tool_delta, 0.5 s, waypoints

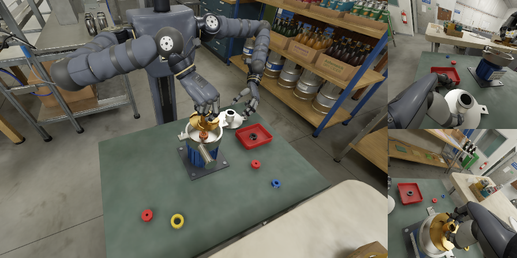R 36 363 423, 0 100 0, 84 0 -54, 17, tips 15 31 124, 24 63 126, 5 62 125, -10 43 56, -22 42 51. L 214 523 655, -67 66 -34, -45 0 89, 69, tips 15 -5 124, 24 -89 126, 7 -89 125, -10 -40 66, -21 -39 59. Camera 591, 1 71 70, 100 -1 0

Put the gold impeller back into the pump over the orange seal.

R500502520499500499485t503526490i497483494m500488495r499500500l501499500 L501500500500500500499t500501500i500500499m500500500l500500500
